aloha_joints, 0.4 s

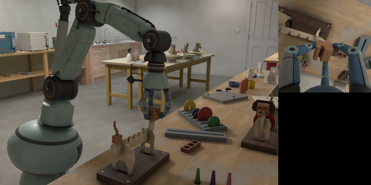R joints 47 15 91 5 66 -84, 324 -364 160, -5 -5 -100, 82 57 -7, 44, tips 0 -34 145, 25 17 145, -21 15 146. Torso joints 159. Base. Camera 140 -1240 452, 14 96 -23, 99 -15 0
[0.829, 0.263, 1.585, 0.084, 1.157, -1.461, 0.31, 0.000, -0.034, 0.145, 0.025, 0.017, 0.145, -0.021, 0.015, 0.146, 0.159, 0.000, 0.000, 0.000]

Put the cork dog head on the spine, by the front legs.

[0.831, 0.247, 1.583, 0.084, 1.169, -1.452, 0.47, 0.000, -0.042, 0.147, 0.036, 0.021, 0.146, -0.035, 0.021, 0.147, 0.159, 0.000, 0.000, 0.000]
